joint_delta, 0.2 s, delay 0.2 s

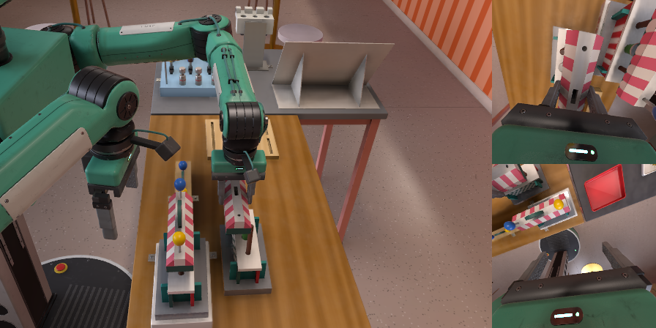R joints 132 62 -100 126 -58 101 -114, 392 -275 357, 0 0 -100, 0 -100 0, 110. L joints 100 8 -93 84 100 -90 -4, 571 -73 207, -1 1 -100, -99 -17 1, 51. Torso joints 594. Base. Camera 604 -783 890, -2 77 -63, 99 8 7

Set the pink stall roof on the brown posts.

R500500500500500500501500 L489480499435487498455490 B500500500
